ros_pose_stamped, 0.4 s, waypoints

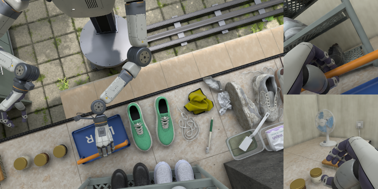R 627 -331 202, 82 0 -57, 33 -82 47, 32, tips 14 23 124, 21 69 125, 5 70 125, -13 70 122, -27 72 109. L 808 4 87, 73 -4 -68, -68 -18 -72, 13, tips 16 -32 124, 22 -60 126, 5 -60 125, -13 -60 122, -27 -59 109. Base. Camera 677 201 1066, -13 2 -99, 11 99 0
right_pose: {position: {x: 0.6272, y: -0.3311, z: 0.2024}, orientation: {x: 0.844, y: 0.268, z: 0.442, w: 0.140}}
right_gripper: {position: 0.0317}
right_thumb: {thumb_x: 0.0144, thumb_y: 0.0233, thumb_z: 0.1244}
right_index: {index_x: 0.0215, index_y: 0.0695, index_z: 0.1249}
right_middle: {middle_x: 0.0045, middle_y: 0.0704, middle_z: 0.1254}
right_ring: {ring_x: -0.0125, ring_y: 0.0703, ring_z: 0.1216}
right_little: {little_x: -0.0273, little_y: 0.0724, little_z: 0.1094}
left_pose: {position: {x: 0.8085, y: 0.0036, z: 0.0870}, orientation: {x: -0.697, y: 0.595, z: -0.319, w: 0.241}}
left_gripper: {position: 0.0127}
left_thumb: {thumb_x: 0.0156, thumb_y: -0.0325, thumb_z: 0.1238}
left_index: {index_x: 0.0223, index_y: -0.0600, index_z: 0.1265}
left_middle: {middle_x: 0.0046, middle_y: -0.0604, middle_z: 0.1250}
left_ring: {ring_x: -0.0126, ring_y: -0.0601, ring_z: 0.1216}
left_little: {little_x: -0.0266, little_y: -0.0595, little_z: 0.1095}
base: {forward: 0.0000, left: 0.0000, turn_left: 0.000}

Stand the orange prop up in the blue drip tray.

right_pose: {position: {x: 0.6288, y: -0.3302, z: 0.2015}, orientation: {x: 0.845, y: 0.268, z: 0.442, w: 0.140}}
right_gripper: {position: 0.0322}
right_thumb: {thumb_x: 0.0146, thumb_y: 0.0227, thumb_z: 0.1243}
right_middle: {middle_x: 0.0047, middle_y: 0.0704, middle_z: 0.1254}
right_ring: {ring_x: -0.0125, ring_y: 0.0703, ring_z: 0.1217}
right_little: {little_x: -0.0275, little_y: 0.0718, little_z: 0.1094}
left_pose: {position: {x: 0.8096, y: 0.0082, z: 0.0729}, orientation: {x: -0.704, y: 0.590, z: -0.318, w: 0.235}}
left_gripper: {position: 0.0002}
left_thumb: {thumb_x: 0.0166, thumb_y: -0.0475, thumb_z: 0.1189}
left_index: {index_x: 0.0203, index_y: -0.0490, index_z: 0.1227}
left_middle: {middle_x: 0.0044, middle_y: -0.0549, middle_z: 0.1230}
left_ring: {ring_x: -0.0126, ring_y: -0.0581, ring_z: 0.1206}
left_little: {little_x: -0.0275, little_y: -0.0573, little_z: 0.1094}
base: {forward: 0.0000, left: 0.0001, turn_left: 0.000}
